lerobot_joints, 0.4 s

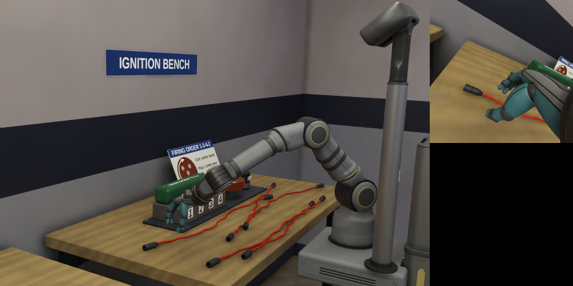R joints -50 35 0 85 -57 48 117, 500 362 76, 24 21 -95, 89 -44 12, 46, tips 13 11 105, 18 69 106, 3 70 105. Torso joints 525. Base. Camera -278 1508 556, 49 -86 -16, -87 -50 3
{"j1.pos": -50.0, "j2.pos": 34.8, "j3.pos": 0.4, "j4.pos": 84.7, "j5.pos": -57.0, "j6.pos": 47.7, "j7.pos": 117.1, "grip.pos": 57, "thumb_x.pos": 12.8, "thumb_y.pos": 11.1, "thumb_z.pos": 104.7, "index_x.pos": 17.7, "index_y.pos": 68.6, "index_z.pos": 105.6, "middle_x.pos": 3.5, "middle_y.pos": 69.9, "middle_z.pos": 105.3, "t1.pos": 525.0, "forward.pos": 0.0, "left.pos": 0.0, "turn_left.pos": 0.0}

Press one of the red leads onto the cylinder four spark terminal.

{"j1.pos": -44.2, "j2.pos": 45.0, "j3.pos": 2.8, "j4.pos": 72.3, "j5.pos": -56.4, "j6.pos": 38.1, "j7.pos": 104.7, "grip.pos": 51, "thumb_x.pos": 12.8, "thumb_y.pos": 12.1, "thumb_z.pos": 104.6, "index_x.pos": 17.7, "index_y.pos": 66.5, "index_z.pos": 105.7, "middle_x.pos": 3.5, "middle_y.pos": 67.0, "middle_z.pos": 105.2, "t1.pos": 525.0, "forward.pos": -0.1, "left.pos": -0.1, "turn_left.pos": 0.0}
